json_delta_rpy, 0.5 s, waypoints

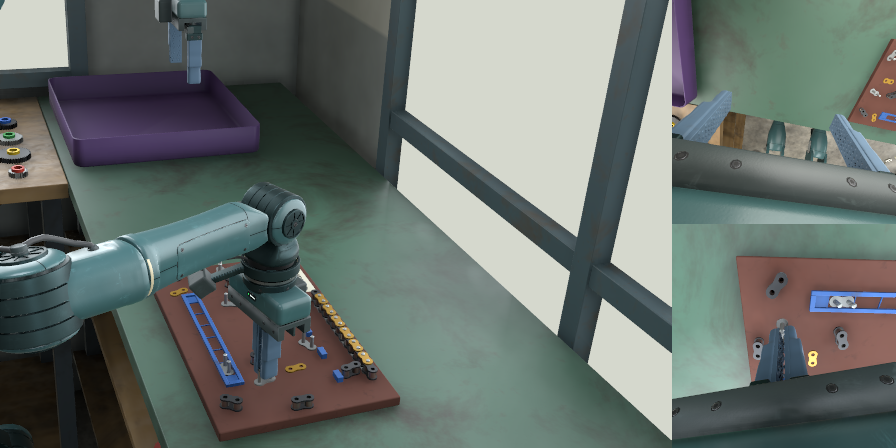R 458 -384 61, 0 0 -100, -25 97 0, 4. L 507 202 267, 0 0 -100, 0 -100 0, 110. Base. Camera 127 -1281 727, 38 82 -44, 92 -39 7

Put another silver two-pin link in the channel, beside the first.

{"right": {"position": {"x": -15.4, "y": 55.4, "z": 8.3}, "rotation": {"roll": 0.1, "pitch": 0.1, "yaw": 41.6}, "grip": 0.00}, "left": {"position": {"x": -0.7, "y": -0.3, "z": 0.4}}, "base": {"forward": 0.2, "left": 0.1, "turn_left": 0.0}}
